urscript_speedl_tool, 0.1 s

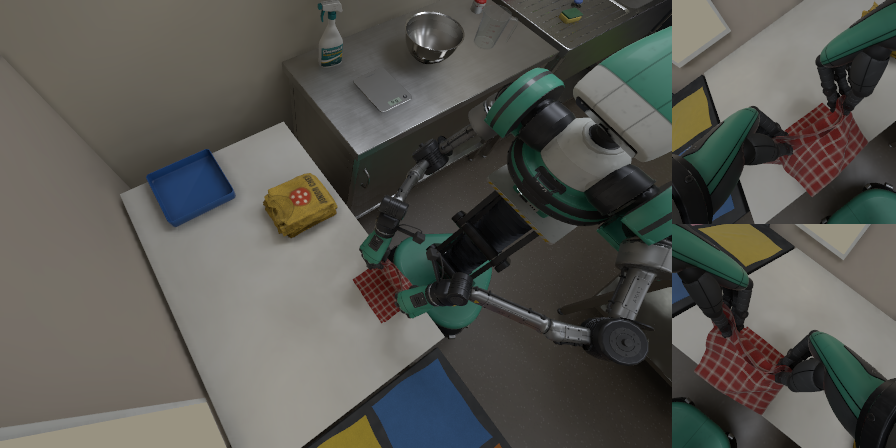R 191 970 331, 30 95 -4, -69 19 -70, 0, tips 14 40 125, 21 53 126, 4 52 127, -13 47 122, -27 49 109. L 254 970 235, 8 95 30, 91 -19 36, 0, tips 16 -45 125, 21 -57 127, 3 -50 126, -13 -47 122, -28 -49 110. Base. Camera 1916, 5 90 43, 100 -5 0

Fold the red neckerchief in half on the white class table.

speedl(in_tool([-0.024, 0.058, 0.055, 0.29, 0.03, 0.05]), a=5) # right
rq_move(255) # right
set_thumb([0.000, 0.000, 0.000]) # right
set_index([0.000, 0.000, 0.000]) # right
set_middle([0.000, 0.000, 0.000]) # right
set_ring([0.000, 0.000, 0.000]) # right
set_little([0.000, 0.000, 0.000]) # right
speedl(in_tool([-0.020, -0.059, 0.055, -0.26, -0.03, -0.06]), a=5) # left
rq_move(255) # left
set_thumb([0.000, 0.000, 0.000]) # left
set_index([0.000, 0.000, 0.000]) # left
set_middle([0.000, 0.000, 0.000]) # left
set_ring([0.000, 0.000, 0.000]) # left
set_little([0.000, 0.000, 0.000]) # left
set_base([0.000, 0.000, 0.00])
